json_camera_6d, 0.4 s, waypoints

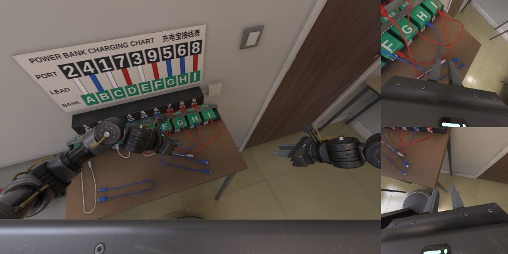R 350 92 671, -40 10 91, 73 -57 38, 27. L -51 66 708, 56 14 82, 66 52 -54, 19. Base. Head 0 56. Camera 771, 0 -56 -83
{"right": {"position": [0.350, 0.092, 0.671], "rotation": [-0.554, -0.818, -0.156, 0.730, -0.567, 0.381], "gripper": 0.027}, "left": {"position": [-0.051, 0.066, 0.708], "rotation": [0.500, -0.842, -0.203, 0.658, 0.522, -0.542], "gripper": 0.019}, "base": [0.000, 0.000, 0.000], "head": [0.001, 0.978]}

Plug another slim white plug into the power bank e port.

{"right": {"position": [0.351, 0.091, 0.671], "rotation": [-0.554, -0.818, -0.156, 0.730, -0.567, 0.382], "gripper": 0.027}, "left": {"position": [-0.021, 0.098, 0.742], "rotation": [0.781, -0.552, -0.291, 0.299, 0.741, -0.602], "gripper": 0.019}, "base": [0.000, 0.000, 0.000], "head": [0.002, 0.978]}
